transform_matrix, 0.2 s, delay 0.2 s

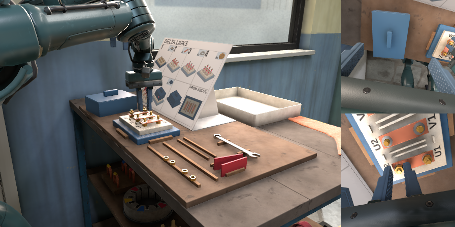R 497 119 77, 1 0 -100, -99 15 -1, 20. L 499 320 266, 0 0 -100, 0 -100 0, 110. Base. Camera 79 -711 355, 50 81 -31, 85 -53 0
right matrix: -0.149 -0.989 0.013 0.497 -0.989 0.149 -0.001 0.119 -0.001 -0.013 -1.000 0.077; gripper: 0.020
left matrix: 1.000 0.000 0.000 0.499 0.000 -1.000 0.000 0.320 0.000 0.000 -1.000 0.266; gripper: 0.110
base: 0.000 0.000 0.000

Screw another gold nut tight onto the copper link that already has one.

right matrix: 0.060 -0.998 0.015 0.497 -0.998 -0.060 0.002 0.119 -0.002 -0.015 -1.000 0.077
left matrix: 1.000 0.001 0.000 0.498 0.001 -1.000 0.000 0.321 0.000 0.000 -1.000 0.266
